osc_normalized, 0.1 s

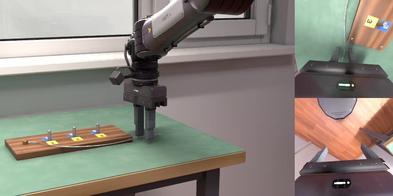R 372 58 958, 0 0 -100, 0 100 0, 110. L 455 553 840, 0 0 -100, 57 82 0, 28. Camera -555 251 1154, 94 27 -21, 28 -96 0

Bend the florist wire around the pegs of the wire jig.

[0.000, 0.000, 0.000, 0.000, 0.000, 0.000, -1.00, -0.001, 0.003, -0.013, 0.000, 0.000, 0.000, 0.50]
